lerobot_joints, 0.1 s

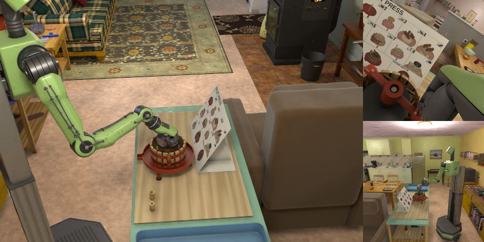R joints 7 18 97 -69 34, 529 -306 202, 5 3 -100, 87 -50 3, 0, tips 21 44 80, 19 41 122, 6 43 75, -10 41 66. Torso joints 929. Base. Camera -196 -1507 1292, 45 69 -57, 83 -56 -1
{"j1.pos": 6.8, "j2.pos": 18.0, "j3.pos": 96.9, "j4.pos": -68.9, "j5.pos": 34.2, "grip.pos": 0, "thumb_x.pos": 21.2, "thumb_y.pos": 44.3, "thumb_z.pos": 80.1, "index_x.pos": 18.6, "index_y.pos": 41.5, "index_z.pos": 121.7, "middle_x.pos": 6.0, "middle_y.pos": 43.4, "middle_z.pos": 74.5, "ring_x.pos": -10.2, "ring_y.pos": 40.5, "ring_z.pos": 66.1, "t1.pos": 928.7, "forward.pos": 0.0, "left.pos": 0.0, "turn_left.pos": 0.0}

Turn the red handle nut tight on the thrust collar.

{"j1.pos": 6.4, "j2.pos": 18.0, "j3.pos": 97.6, "j4.pos": -69.2, "j5.pos": 34.3, "grip.pos": 0, "thumb_x.pos": 21.3, "thumb_y.pos": 44.9, "thumb_z.pos": 80.4, "index_x.pos": 19.3, "index_y.pos": 37.7, "index_z.pos": 120.0, "middle_x.pos": 6.6, "middle_y.pos": 43.2, "middle_z.pos": 74.7, "ring_x.pos": -10.2, "ring_y.pos": 40.6, "ring_z.pos": 66.0, "t1.pos": 928.7, "forward.pos": 0.1, "left.pos": 0.0, "turn_left.pos": 0.0}
